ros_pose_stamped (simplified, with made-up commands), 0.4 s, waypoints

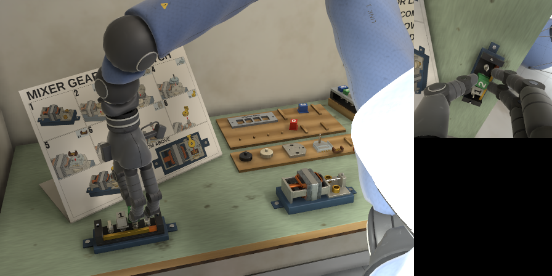R 580 -344 74, -2 3 -100, -79 61 3, 20, tips 0 -21 177, 15 25 178, -15 17 179. Base. Camera 184 333 662, 29 -82 -50, -95 -31 -5
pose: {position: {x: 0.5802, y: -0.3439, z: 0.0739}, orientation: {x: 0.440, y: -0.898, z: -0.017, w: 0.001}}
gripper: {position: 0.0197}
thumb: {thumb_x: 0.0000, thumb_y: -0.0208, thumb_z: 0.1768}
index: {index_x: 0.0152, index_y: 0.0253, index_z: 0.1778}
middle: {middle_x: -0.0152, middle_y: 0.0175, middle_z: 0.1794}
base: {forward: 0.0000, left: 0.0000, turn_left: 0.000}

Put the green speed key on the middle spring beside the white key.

pose: {position: {x: 0.5802, y: -0.3440, z: 0.0635}, orientation: {x: 0.441, y: -0.897, z: -0.018, w: 0.004}}
gripper: {position: 0.0047}
thumb: {thumb_x: 0.0000, thumb_y: -0.0126, thumb_z: 0.1741}
index: {index_x: 0.0152, index_y: 0.0252, index_z: 0.1778}
middle: {middle_x: -0.0152, middle_y: 0.0044, middle_z: 0.1744}
base: {forward: 0.0001, left: 0.0000, turn_left: 0.000}
